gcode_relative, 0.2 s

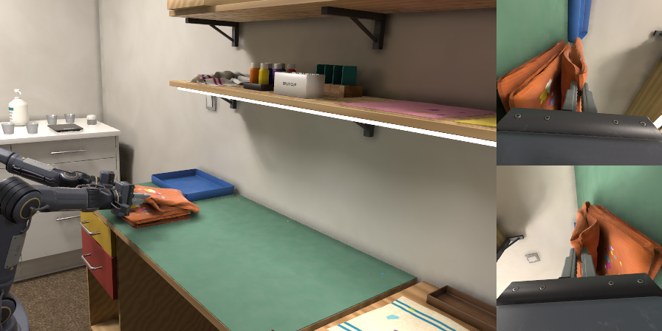R 585 -65 100, 96 20 -20, -20 0 -98, 7. L 586 65 99, 96 -21 -19, 20 0 98, 7. Base. Camera -38 -1498 615, 58 78 -24, 80 -59 4

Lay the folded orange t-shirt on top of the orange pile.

T1 G91 G1 X-3.8 Y-0.5 Z-4.3 A0.0 B0.0 C0.0 S6.0
T2 G91 G1 X-3.3 Y0.6 Z-4.1 A0.0 B0.0 C0.0 S5.0
